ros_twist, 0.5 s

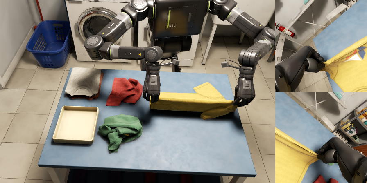R 474 -219 122, -11 2 -99, 97 -20 -11, 0, tips 16 40 125, 22 53 126, 4 48 124, -12 47 122, -28 49 109. L 556 161 121, -11 3 -99, -97 21 11, 0, tips 15 -40 125, 22 -52 126, 3 -49 126, -12 -47 122, -27 -49 109. Base. Camera 1259 -447 1034, -67 13 -73, 17 99 2

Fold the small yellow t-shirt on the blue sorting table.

right_twist: {linear: {x: 0.064, y: -0.014, z: -0.069}, angular: {x: 0.03, y: 0.13, z: 0.00}}
right_gripper: {position: 0.000}
right_thumb: {thumb_x: 0.000, thumb_y: 0.000, thumb_z: 0.000}
right_index: {index_x: 0.000, index_y: 0.000, index_z: 0.000}
right_middle: {middle_x: 0.000, middle_y: 0.000, middle_z: 0.000}
right_ring: {ring_x: 0.000, ring_y: 0.000, ring_z: 0.000}
right_little: {little_x: 0.000, little_y: 0.000, little_z: 0.000}
left_twist: {linear: {x: 0.063, y: -0.014, z: -0.070}, angular: {x: 0.02, y: 0.14, z: 0.00}}
left_gripper: {position: 0.000}
left_thumb: {thumb_x: 0.000, thumb_y: 0.000, thumb_z: 0.000}
left_index: {index_x: 0.000, index_y: 0.000, index_z: 0.000}
left_middle: {middle_x: 0.000, middle_y: 0.000, middle_z: 0.000}
left_ring: {ring_x: 0.000, ring_y: 0.000, ring_z: 0.000}
left_little: {little_x: 0.000, little_y: 0.000, little_z: 0.000}
cmd_vel: {linear: {x: 0.000, y: 0.000}, angular: {z: 0.000}}
